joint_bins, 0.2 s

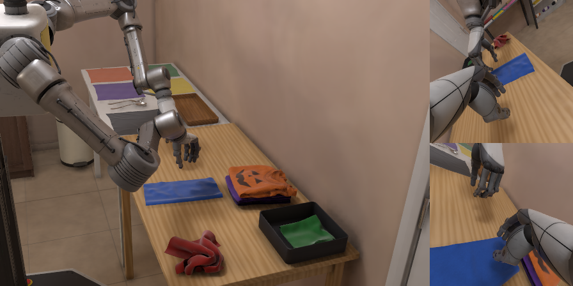R joints 42 37 -73 111 25 -52 41, 553 -6 894, 4 5 -100, 67 74 6, 34, tips 14 26 134, 25 76 135, 7 76 135, -11 76 131. L joints 80 61 -126 114 27 -4 39, 519 177 910, 2 3 -100, -22 98 2, 36, tips 14 -25 134, 25 -77 135, 6 -77 135, -12 -77 131. Torso joints 850. Base. Camera 262 -1555 1747, 23 87 -44, 97 -23 4

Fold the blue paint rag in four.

113 124 133 138 103 106 151 82 128 128 128 128 128 128 128 128 128 128 128 128 135 131 121 123 134 140 129 89 128 128 128 128 128 128 128 128 128 128 128 128 128 128 128 128
